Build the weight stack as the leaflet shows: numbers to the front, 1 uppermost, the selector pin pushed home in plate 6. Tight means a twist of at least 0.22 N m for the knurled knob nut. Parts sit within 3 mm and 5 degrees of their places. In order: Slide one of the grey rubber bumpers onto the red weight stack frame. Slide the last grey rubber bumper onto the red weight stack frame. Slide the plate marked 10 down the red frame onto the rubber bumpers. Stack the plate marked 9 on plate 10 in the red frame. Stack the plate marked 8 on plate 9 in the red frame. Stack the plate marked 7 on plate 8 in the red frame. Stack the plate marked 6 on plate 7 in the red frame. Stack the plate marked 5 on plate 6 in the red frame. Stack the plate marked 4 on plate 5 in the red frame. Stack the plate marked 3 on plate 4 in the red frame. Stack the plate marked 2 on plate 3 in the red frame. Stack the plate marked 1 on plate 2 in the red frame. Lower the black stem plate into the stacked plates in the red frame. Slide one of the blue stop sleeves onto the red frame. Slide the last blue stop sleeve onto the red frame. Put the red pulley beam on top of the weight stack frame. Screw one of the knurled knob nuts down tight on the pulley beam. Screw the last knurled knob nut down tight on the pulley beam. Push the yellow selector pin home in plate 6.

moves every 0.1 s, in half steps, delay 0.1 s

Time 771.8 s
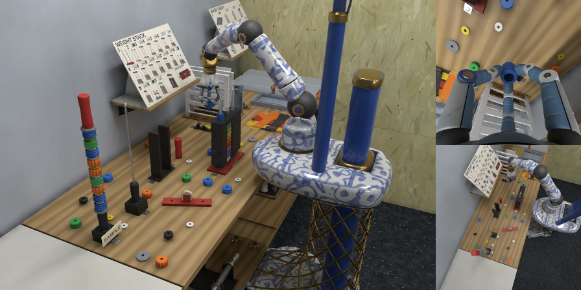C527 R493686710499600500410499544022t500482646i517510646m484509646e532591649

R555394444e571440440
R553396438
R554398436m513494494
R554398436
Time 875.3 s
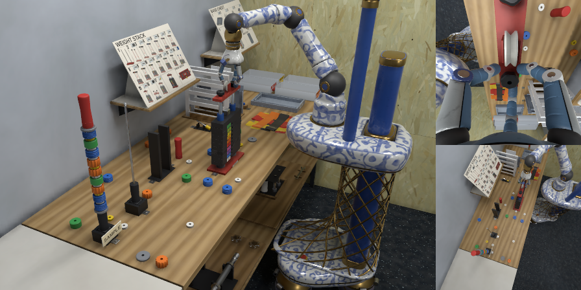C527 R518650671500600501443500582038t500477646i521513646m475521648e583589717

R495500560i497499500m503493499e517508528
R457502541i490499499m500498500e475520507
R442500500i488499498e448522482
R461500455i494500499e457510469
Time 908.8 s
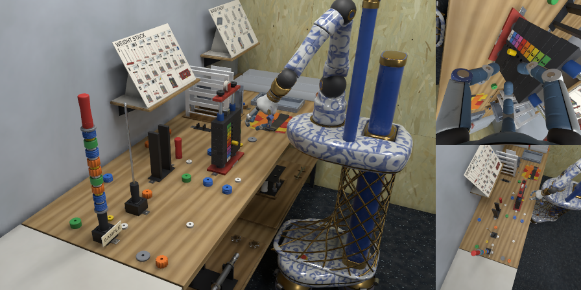C527 R538686649453586522423448537035t500475646i522513647m478513647e619572657

R501494494t500495500i505502500m496502500
R499486488t500490500i509505500m491505500
R500476478t500485500i513508500m487508500
R501470472t500483500i515509500m485509500
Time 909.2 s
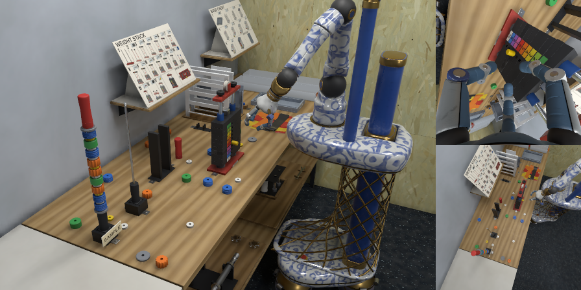C527 R538684647453585522423448537043t500470646i526515647m475515647e619572658

R502462466t500487500i512507500m488507500
R500460464
R500462464m496502499
R502466468
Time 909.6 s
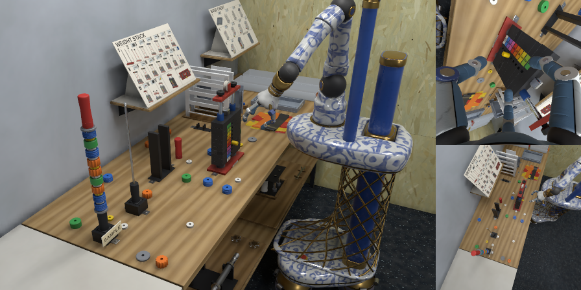C527 R538677641453585522423448537077t500453646i540523647m460523647e619571662

R501474476
R500482484
R499490492
hold
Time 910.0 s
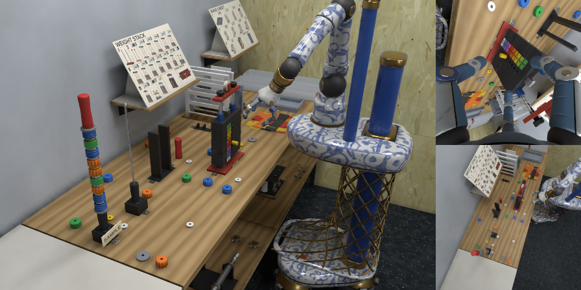C527 R538671635453586523423448537080t500452646i541524647m458524646e620571663

hold
hold
hold
hold
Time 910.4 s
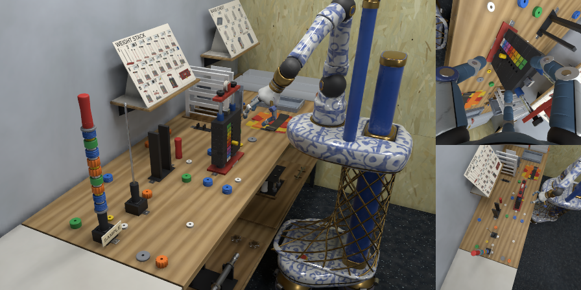C527 R538671635453585522423448537080t500452646i541524647m458524646e620571663

hold
hold
hold
hold
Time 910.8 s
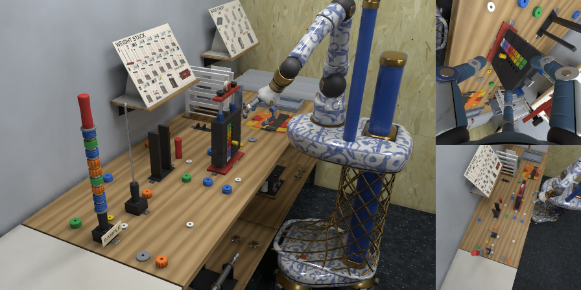C527 R538671635453585522423448537080t500452646i541524647m458524646e620571663

done
